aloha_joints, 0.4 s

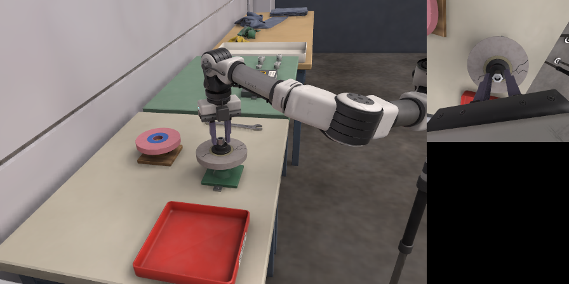R joints -45 101 82 86 80 98 27, 802 14 992, 1 0 -100, -94 -35 -1, 29. Torso joints 599. Base. Camera 699 854 1467, 13 -86 -50, -99 -11 -7
[-0.791, 1.769, 1.431, 1.496, 1.390, 1.712, 0.478, 0.27, 0.599, 0.000, 0.000, 0.000]

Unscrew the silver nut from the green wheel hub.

[-0.784, 1.732, 1.392, 1.491, 1.424, 1.749, 1.462, 0.27, 0.599, 0.000, 0.000, 0.000]
